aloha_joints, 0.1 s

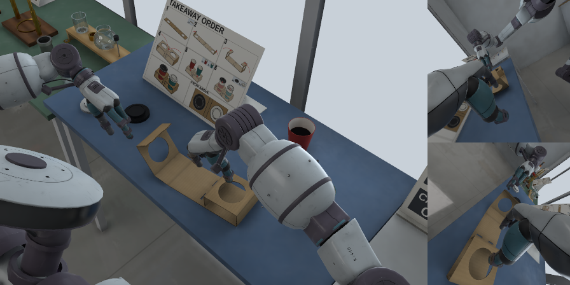R joints 119 42 -72 119 89 -71 -17, 633 -4 107, 18 -11 -98, 0 99 -11, 53, tips 21 8 153, 21 108 155, 9 54 93. L joints 76 79 -37 110 139 -69 -71, 589 311 90, 2 -42 -91, 0 91 -42, 48, tips 22 -11 153, 22 -105 155, 8 -55 93. Torso joints 269. Base. Camera 9 -501 1067, 54 42 -73, 62 -79 0
[1.323, 1.371, -0.642, 1.924, 2.427, -1.197, -1.248, 0.41, 0.022, -0.011, 0.153, 0.022, -0.105, 0.155, 0.008, -0.055, 0.093, 2.072, 0.728, -1.260, 2.080, 1.559, -1.247, -0.299, 0.44, 0.021, 0.008, 0.153, 0.021, 0.108, 0.155, 0.009, 0.054, 0.093, 0.269, 0.000, 0.000, 0.000]

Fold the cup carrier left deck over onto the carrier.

[1.331, 1.362, -0.669, 1.929, 2.334, -1.209, -1.216, 0.40, 0.022, -0.011, 0.154, 0.022, -0.105, 0.155, 0.008, -0.054, 0.093, 2.070, 0.782, -1.254, 1.989, 1.679, -1.275, -0.421, 0.45, 0.021, 0.007, 0.153, 0.021, 0.109, 0.155, 0.009, 0.054, 0.093, 0.269, 0.000, 0.000, 0.000]
